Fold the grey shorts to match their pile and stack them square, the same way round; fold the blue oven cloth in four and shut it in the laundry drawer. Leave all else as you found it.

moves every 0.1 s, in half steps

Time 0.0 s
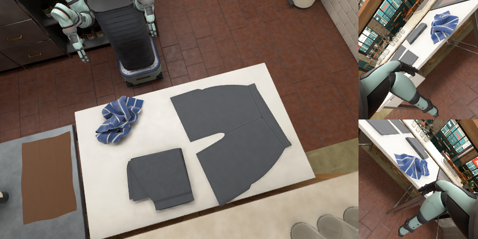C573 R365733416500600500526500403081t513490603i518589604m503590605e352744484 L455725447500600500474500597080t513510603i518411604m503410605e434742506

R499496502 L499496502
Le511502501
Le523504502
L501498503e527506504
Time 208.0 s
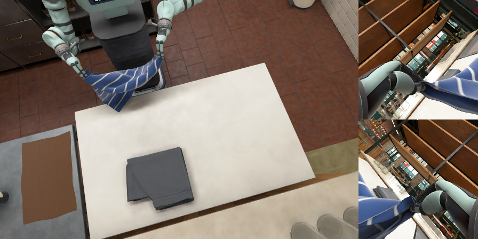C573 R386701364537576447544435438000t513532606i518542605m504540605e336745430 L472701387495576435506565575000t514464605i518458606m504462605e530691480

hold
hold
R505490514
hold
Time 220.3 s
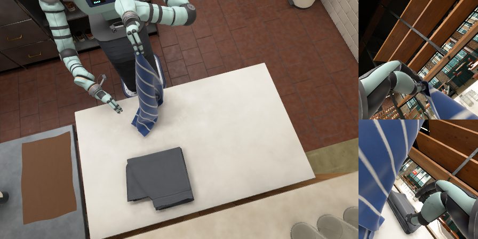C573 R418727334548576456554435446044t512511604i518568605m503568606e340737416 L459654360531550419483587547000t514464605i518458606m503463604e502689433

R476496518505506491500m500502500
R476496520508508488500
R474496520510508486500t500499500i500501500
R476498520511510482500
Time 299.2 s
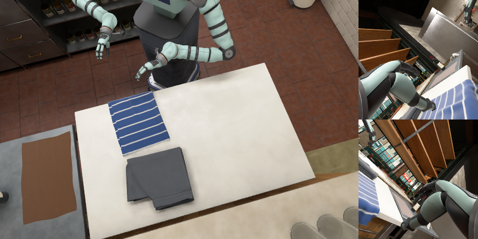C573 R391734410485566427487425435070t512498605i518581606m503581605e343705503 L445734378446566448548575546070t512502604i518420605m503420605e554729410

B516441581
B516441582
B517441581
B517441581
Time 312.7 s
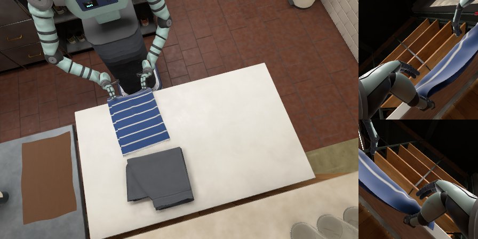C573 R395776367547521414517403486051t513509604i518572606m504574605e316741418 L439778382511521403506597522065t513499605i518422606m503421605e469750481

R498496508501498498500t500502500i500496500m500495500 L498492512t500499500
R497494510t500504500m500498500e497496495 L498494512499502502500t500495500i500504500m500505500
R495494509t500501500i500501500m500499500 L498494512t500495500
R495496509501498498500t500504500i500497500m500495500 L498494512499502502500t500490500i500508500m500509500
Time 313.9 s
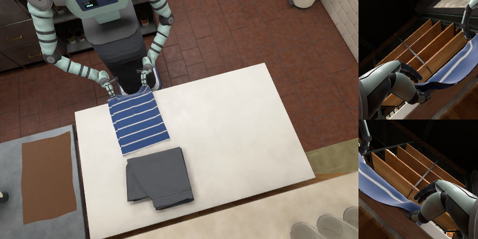C573 R394775370550520416514402485027t513519604i518558605m504560605e313741418 L439776387507521403503598522030t513482604i517440605m504438605e472749485

Rt500503500i500496500m500498500 Lt500498500i501500500m500502500
R499496502t500499500i500502500m500500501 Li500497500
Li500494501
hold
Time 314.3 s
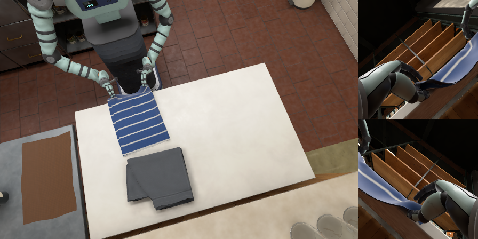C573 R394775370550520416514402485028t513519604i518559605m504560606e313741418 L439776387507521403503598522029t513481604i518440605m504440605e472749485

hold
hold
R499494502t500501500i500499500m500499499 L499496504t500499500i500501500m500501500
R499490504t500502500i500498500m500498499 L498494506t500498500i500502500m500502500
R498486506t500504500 L500490506t500496500i500501500m500501500
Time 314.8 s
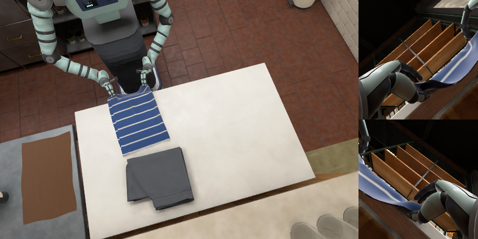C573 R394774370550520416514402485026t513520604i518559605m504559605e313740418 L439776387507521403503598522028t513481604i518441605m504440605e472749485

R498484506t500501500i500498500m500498500 L499486508t500490498i500505499m500502499
R498482506t500503500i500498500m500499500 L499484508t500499500i500501500m500500501
R499484504t500509498i500493498m500497499 L498486506t500494498i500504499m500503499
R499488504t500501500i500499500m500499500 Lt501490497i500507498m500505499
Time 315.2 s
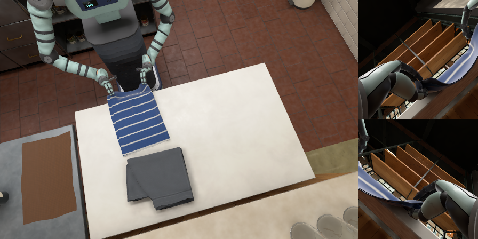C573 R393771371550520416514402485016t513526604i518554604m504556604e310739417 L439773388507522403503598522018t513474603i518444604m504443605e474749487

R499494502 Lt501488496i500508498
Rt499496501i500503501m500501501 Lt501492498
Lt500498500i500502500m500502500
Lt500502501i500499501m500501500
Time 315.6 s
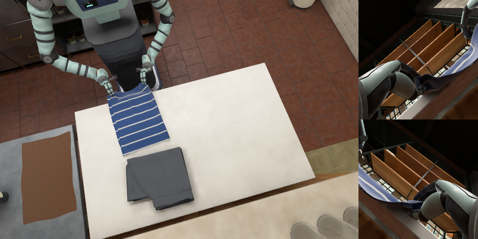C573 R393771371550520416514402485021t513523604i518556605m504557605e310739417 L439773388507521403503598522006t514466601i518450603m504446604e474749487

Rt500499500 Lt499504502i500498502
Lt499504502i500498501m500500501
Lt499504502
Lt500502501
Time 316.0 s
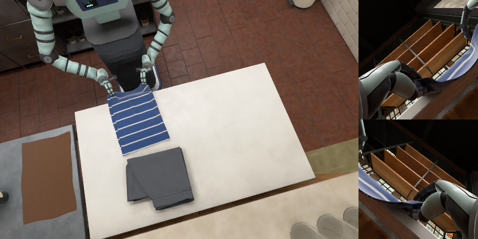C573 R393771371550520416514402485022t513522604i518556605m504557605e310739417 L439773388507521403503598522011t513471603i518448605m504446605e474749487

Lm500501500
hold
Rt500501500m500499500 L501496503t500498499i500501500
Rt501507499i500495499m500497499 Lt500497499i500502500m500501500
R500498500t500502500i500498500m500498500 L499494502t501491498i500505499m500503499
Rt500504500i500496500m500495500 L500494500t502485495i499510497m500506498
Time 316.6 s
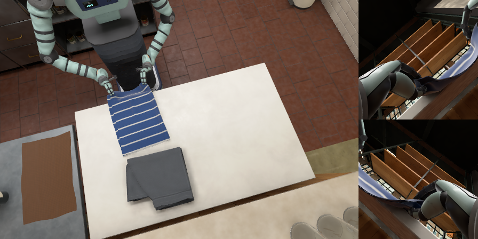C573 R393771371550520416514402485016t513526604i518553605m504555605e310739417 L439773388507521403503598522007t513469603i518450604m504448605e474749487

Ri500497500 L500494500t503477489i499516493m500509496
R499498502t500503500i500496500m500495500 Lt503476487i499517492m500509496
R500498500t500503500i500496500m500495500 L499496502
Rt500504500i500496500m500495500 L499496502t503476487i499517492m501508497
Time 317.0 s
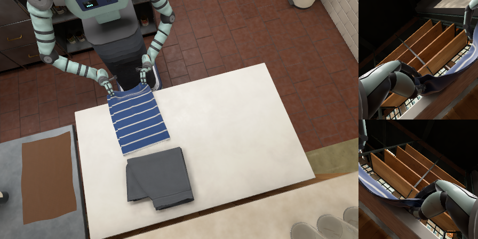C573 R393771371550520416514402485009t513528604i518550605m504550605e310739417 L439772388507521403503598522001t514465602i520452604m503451604e474749487

R500498500i500496500m500495500 Lm501509496
Rt500504500i500496500m500495500 Lt503475486i496517492
R501498503t500504500i500495500m500495500 Li499518492m500509496
Rt500504500i500495500m500494500
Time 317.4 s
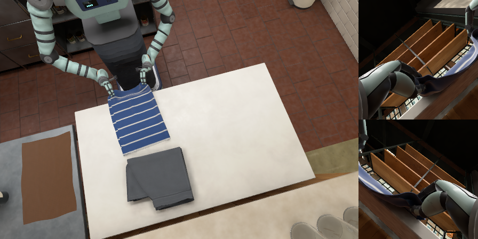C573 R394771371550520416514402485002t513530605i518546606m504544606e311739417 L439772388507521403503598522000t514465602i520453604m504452604e474749487

Rt500506500i500494499m500494499 L499496502t503474486
Rt500502499i500493498 Li498518491m500509496
Rt501513496i499491497m500495497 Lm500510496
Rt502526490i498484493m501490495 Li499519491
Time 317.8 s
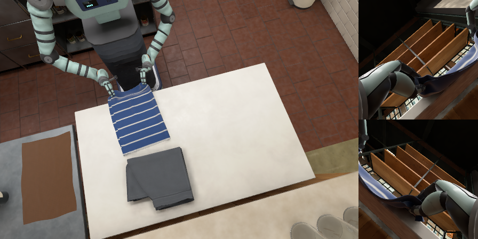C573 R394771371550520416514402485001t513528606i518543606m503542606e311739417 L439772388507521403503598522000t512465603i517452604m504452604e474749487

Rt504537481i497477488m501487492
Rt505538480i497476487m500486492
Lt505473485
hold
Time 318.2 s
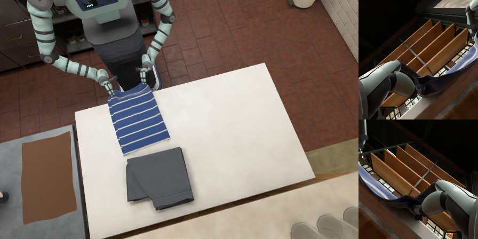C573 R394771371550520416514402485000t513529606i518542606m504542607e311739417 L439772388507521403503598522000t512465603i516453604m504453604e474749487

hold
R498486506504500501500 L501486504502502501500
R496472511510500503500 L501472509506504502500
R497462516511500504500 L503462511509504505500
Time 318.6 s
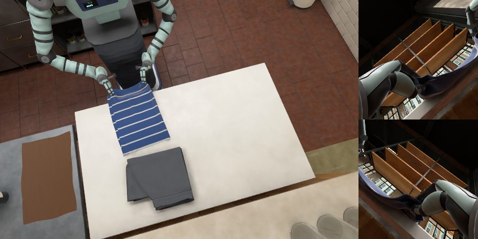C573 R393768372549525417516403480000t513529606i518542606m504542607e308738417 L439769389505525403502597525000t512465603i516453604m504453604e477748489

R499456516511500504500 L502454513511504506500
R499452516513500504500e471478487 L502450513515504505500
R499450516516500503500e471476485 L503448509516504503500i500519491
R499448516517502505500e475476488 L504446508516504503500
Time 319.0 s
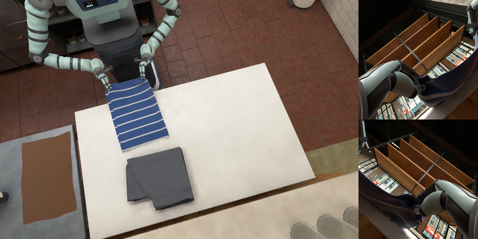C573 R393758376548537420519407469000t513529606i518542606m504542607e301733414 L440759391501536407500593536000t512466603i517453604m504453604e484745495

R500444515517502507500 L505444506518504504500
R502442513516500509500 L505442506518502502500
R505444512518500510500 L506442506519502500500
R503444511518500510500 L505440504519502500500
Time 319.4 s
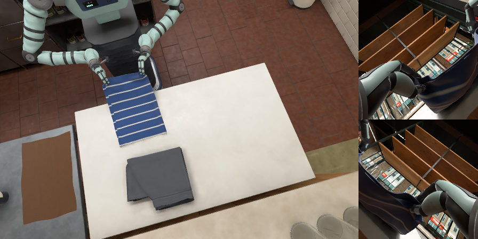C573 R393748378545549425525413458000t513529606i518542605m504542607e296728412 L441748392499548413500587548000t513466603i518453604m504453604e488741499

R504446508517498512500e492474479 L504442501520502498500t504472485
R503448503517498512500e498474474 L504448501521502498500
R504450501515500511500e501478477 L504452499521502498500
R503454499515500511500 L503454499519502500500i499519490m500510495
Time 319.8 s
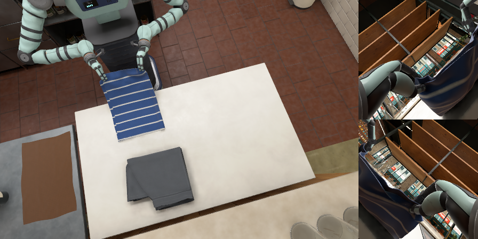C573 R394736379540564434533423446000t513529606i518541605m504542607e295723407 L442736392498563422502578563000t513465603i518453605m504453604e495737494

R503458499516498509500 L501458496519502500500
R503462499514498509500 L501462496519502500500
R501466496514498509500 L502466494517502499500t505472484
R502470494512500508500 L502472494515502500500
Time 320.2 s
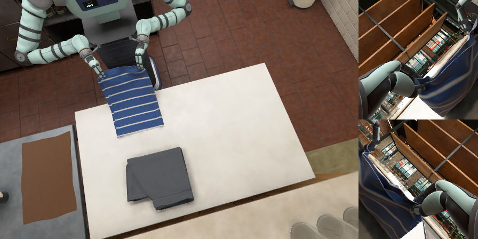C573 R395729378536573443539432438000t513529606i518541605m504542607e296718403 L442729391497573431503569573000t512465603i517453604m502453604e499733486

R502474494511500506500 L502474494513500500500
R501482496505500504500 L501482498509500499500
R499490502
R499494504500500500500
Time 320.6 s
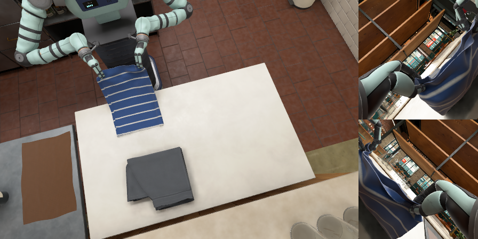C573 R395727377534576445541435435000t513529606i518541605m504542607e297717401 L442727390497576435504565576000t512466603i517453604m502453604e500731481

hold
hold
R500498500
hold
hold
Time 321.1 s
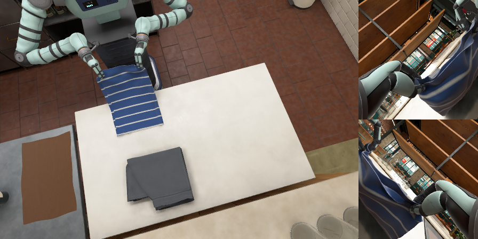C573 R395727377534576445541435435000t513529606i518541605m504542607e297717401 L442727390497576435503565576000t512466603i517453604m502453604e500731481

hold
R502496494502500501500e504488489 L504494493502500501500
R507494485505500504500 L509492484506498500500
R509492478505502504500 L511492478506498500500
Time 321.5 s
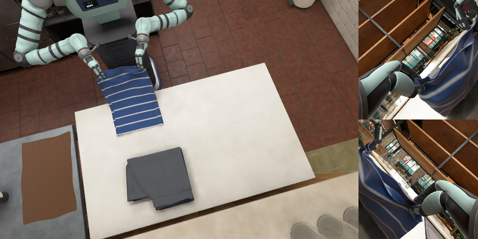C573 R396727376533578447541437434000t513529606i518541605m504542607e298715399 L443726388498578437503563577000t512466603i517453604m502453604e501730479

R510492476505502504500 L512494476506498500500
R508494475507502504500 L514494477506496500500e507484473
R508494475507502504500 L512492476508496501500e507482471
R510494474507502504500 L513494473508498501500
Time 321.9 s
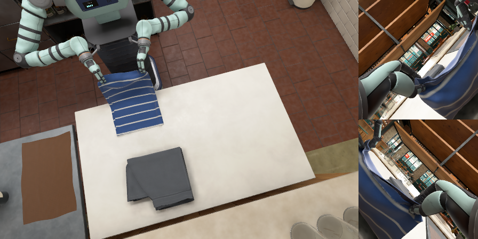C573 R398726370530581450542442430000t513529606i518541605m504542607e301713396 L446726383499581441501559581000t512466603i517453604m502453604e502727473

R510494468507502504500 L513496471509498499500
R511498466507502504500 L513496466511498499500
R511498464509502505500 L513498464510498501500
R511500464509502505500e516478482 L513500464510498501500
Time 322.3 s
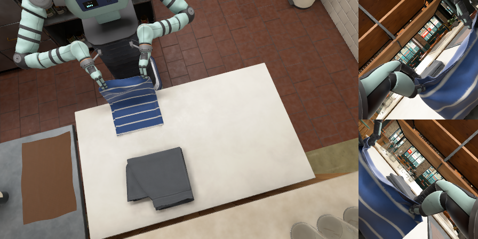C573 R400726362526585455543448426000t513529606i518541605m504542607e304709392 L449726375500585448500552585000t512466603i517453604m502453604e502724466

R511502464509502505500 L513502466511498499500
R509504465509502505500 L510504468511498499500
R508508467509502505500 L508508467509498499500
R510514468507502504500 L508514467508498501500
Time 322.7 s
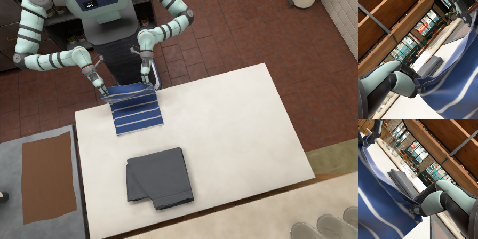C573 R403729353522590461544456422000t513529606i518541605m504542607e308706389 L452729366501590455498545590000t512466603i517453604m502453604e501721460

R510520469507502504500 L510520469508498501500
R510524469508502502500 L509524471508498501500
R507528471508502502500 L507528471508498501500
R507532471507502504500e519500493 L507532471506498500500
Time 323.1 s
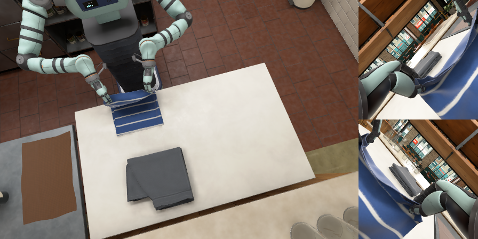C573 R405735346518592466544462419000t513529606i518541605m504542607e311706388 L454735359501592461497539592000t512466603i517453604m502453604e499720455

R509536471507502504500e521500492 L509536471506496500500
R509536471505502504500e523504495 L507536473508498501500
R508536473505502504500e522506496 L507534473508498501500
R507534473507502504500 L507534473506498500500
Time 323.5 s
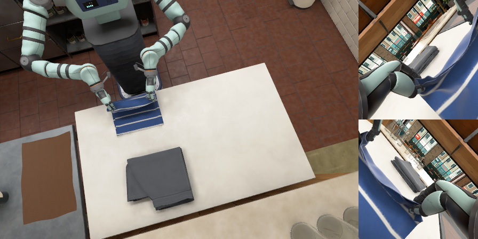C573 R407744339515594471544467416000t513529606i518541605m504542607e316707387 L456744353501594467495533594000t512466603i517453604m502453604e496721451

R507534473508502502500 L507532473506498500500
R507530473508502502500 L508530473508498501500
R508528473507502504500 L507528473508498501500
R508526473505502504500 L507524473506498500500
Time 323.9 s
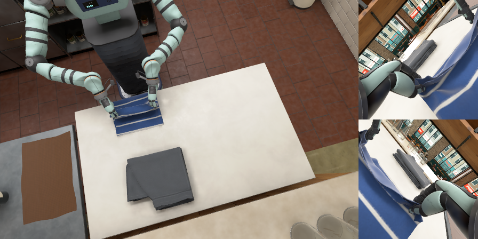C573 R409752332512596476543474414000t513529606i518541605m504542607e321708386 L458751346501596473494527596000t512466603i517453604m502453604e492720446

R508524473506502502500 L508524475506498500500e485488474
R506524475506502502500 L508524475506498500500
R505524477505502504500 L506522475506498500500
R505522477505502504500 L505520477506498500500
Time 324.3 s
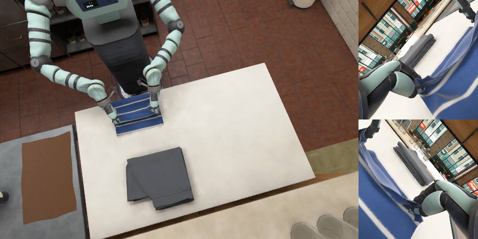C573 R410758326509598481542479412000t513528606i518541605m504542606e327708385 L459758340502598478492522597000t512466603i517453604m502453604e488718441

R507520477506502502500 L504520480506498500500
R507520479504502501500 L504518480504498499500
R504518480503502503500 L506516481504498501500
R505516485503502503500 L505514483504498501500
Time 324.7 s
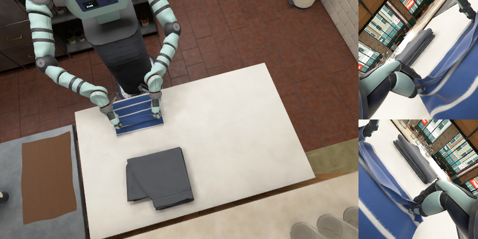C573 R412763321507599484541483411000t513528606i518541605m504542606e334708385 L461762335501598482491518598000t512466603i517453604m502453604e484717436

R505516485504502501500 L503514484504498499500
R502514486504502501500 L504512487504498499500
R504512489502504501500 L504510489
R502506494 L502504494500498500500
